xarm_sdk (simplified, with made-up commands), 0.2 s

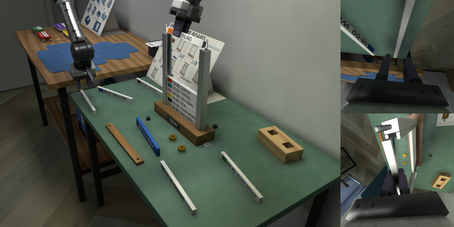R 474 30 1069, -34 0 -94, 94 -3 -34, 11. L 222 393 801, 2 37 -93, -100 6 1, 32. Camera -94 -813 1337, 46 73 -50, 85 -53 1
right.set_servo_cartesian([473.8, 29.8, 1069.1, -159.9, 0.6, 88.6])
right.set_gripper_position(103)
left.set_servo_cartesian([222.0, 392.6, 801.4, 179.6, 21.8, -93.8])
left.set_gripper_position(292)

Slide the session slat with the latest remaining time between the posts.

right.set_servo_cartesian([479.4, 33.3, 1064.8, -159.9, 0.6, 88.7])
right.set_gripper_position(3)
left.set_servo_cartesian([220.4, 365.7, 787.7, 179.7, 13.1, -93.8])
